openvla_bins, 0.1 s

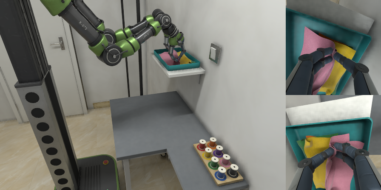R 207 -218 1140, 16 84 51, -97 24 -9, 0, tips 0 -7 143, 12 9 145, -12 9 146. L 197 -322 1314, 16 84 51, 91 -33 26, 0, tips 0 8 144, 12 -9 146, -12 -9 146. Base. Camera 777, -3 -87 -50

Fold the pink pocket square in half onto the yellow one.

131 129 129 128 129 127 0 128 128 128 128 128 128 128 128 128 131 129 129 127 129 127 0 128 128 128 128 128 128 128 128 128 128 128 128
